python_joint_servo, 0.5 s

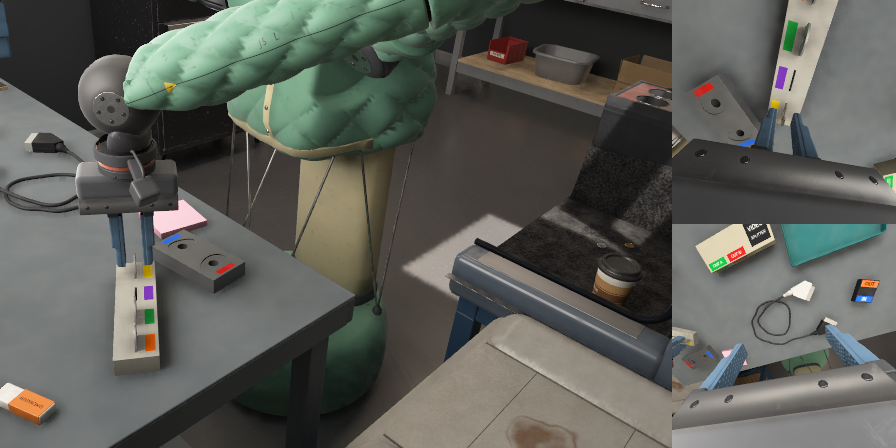R joints 106 23 -86 101 106 -97 80, 695 62 239, 0 0 -100, 0 -100 0, 110. L joints -37 124 26 117 108 -65 -76, 666 411 50, 0 0 -100, 89 -46 0, 21. Torso joints 462. Camera 959 1038 503, -62 -60 -50, -73 68 9
right.servo_j([1.855, 0.403, -1.494, 1.764, 1.858, -1.700, 1.390])
right.gripper.move(0.110)
left.servo_j([-0.646, 2.165, 0.460, 2.036, 1.890, -1.131, -1.332])
left.gripper.move(0.021)
torso.move(0.462)

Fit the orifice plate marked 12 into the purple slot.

left.servo_j([-0.649, 2.167, 0.462, 2.035, 1.892, -1.130, -1.332])
left.gripper.move(0.000)
